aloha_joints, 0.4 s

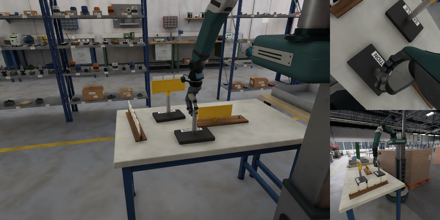R joints -34 74 82 23 17, 452 295 143, -56 -17 -81, 77 24 -59, 28, tips 15 26 124, 21 67 125, 4 71 125. Torso joints 907. Base. Camera -465 477 552, 92 -3 -39, -4 -100 -1
[-0.595, 1.293, 1.434, 0.398, 0.291, 0.29, 0.015, 0.026, 0.124, 0.021, 0.067, 0.125, 0.004, 0.071, 0.125, 0.907, 0.000, 0.000, 0.000]

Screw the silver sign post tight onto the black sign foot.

[-0.567, 1.266, 1.516, 0.356, 0.927, 0.14, 0.017, 0.047, 0.118, 0.020, 0.052, 0.121, 0.005, 0.061, 0.122, 0.907, 0.000, 0.000, 0.000]
